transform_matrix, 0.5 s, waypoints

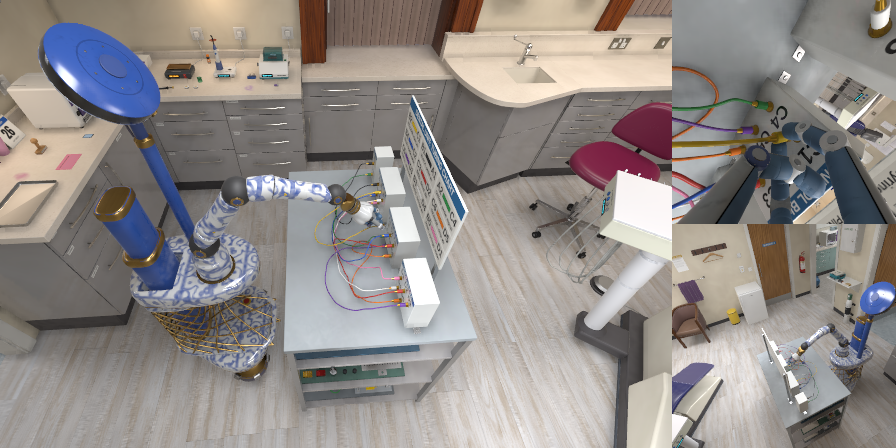R 741 24 1010, 71 2 -70, 70 3 71, 18, tips 0 29 102, 11 0 145, -11 0 145. Base. Camera 496 -793 1968, 6 65 -75, 100 -7 2
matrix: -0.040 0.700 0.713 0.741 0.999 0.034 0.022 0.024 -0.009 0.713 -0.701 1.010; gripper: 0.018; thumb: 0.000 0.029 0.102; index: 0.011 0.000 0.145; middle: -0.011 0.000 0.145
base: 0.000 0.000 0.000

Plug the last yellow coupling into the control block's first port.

matrix: -0.042 0.699 0.713 0.761 0.999 0.036 0.024 0.023 -0.008 0.714 -0.700 1.010; gripper: 0.003; thumb: 0.000 0.029 0.101; index: -0.007 -0.002 0.135; middle: 0.006 -0.001 0.136
